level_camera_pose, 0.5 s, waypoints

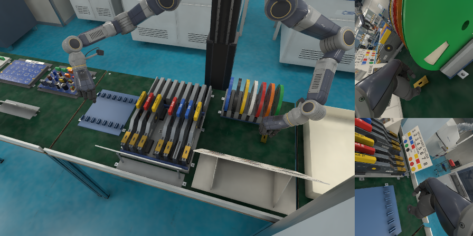R -439 704 653, -16 98 -8, 46 0 -89, 16, tips 15 25 124, 15 68 125, 6 43 74, -10 40 66, -21 39 59. L 362 870 528, -8 98 -16, 91 0 -42, 16, tips 16 -25 124, 15 -69 126, 7 -43 74, -10 -40 66, -21 -40 59. Base. Camera 1716, -5 80 59, 100 7 0
R390676413484598492546500411016t500500500i500500500m500500500r500500500l500500500 L591718382492598484591500458016t500500500i500500500m500500500r500500500l500500500 B500500500

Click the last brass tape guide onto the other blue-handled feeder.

R390676413484598492546500411015i500499500r500500499 L590725381492598484591500458018t499502500i500499500m500500499r500500499
